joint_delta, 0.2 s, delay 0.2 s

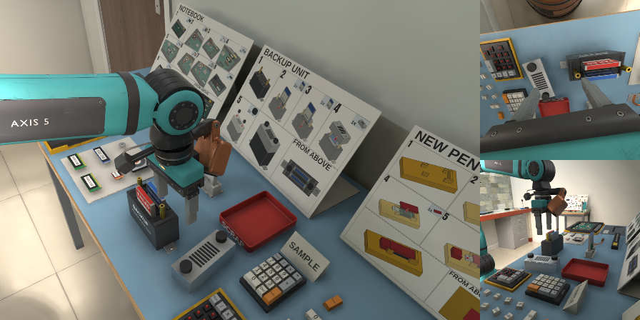R joints 26 -4 106 0 78 -10, 560 -241 143, 0 0 -100, 26 96 0, 81. Camera 186 -557 651, 70 35 -63, 50 -86 8

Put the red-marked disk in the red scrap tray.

R411471518504511645500
